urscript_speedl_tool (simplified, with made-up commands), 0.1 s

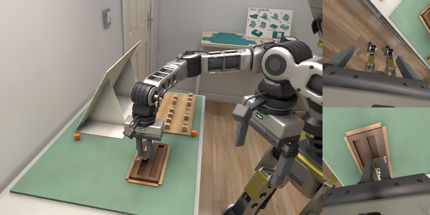R -37 508 599, 0 100 0, -98 0 19, 17. L 209 332 385, 0 100 0, -33 0 95, 110. Base. Camera 570, 2 49 87, 100 -3 0

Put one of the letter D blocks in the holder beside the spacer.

right: speedl(in_tool([0.000, 0.001, 0.042, 0.00, 0.00, 0.00]), a=5)
right: rq_move(255)
left: speedl(in_tool([0.000, 0.000, 0.000, 0.00, 0.00, 0.00]), a=5)
left: rq_move(0)
set_base([0.000, 0.000, 0.00])
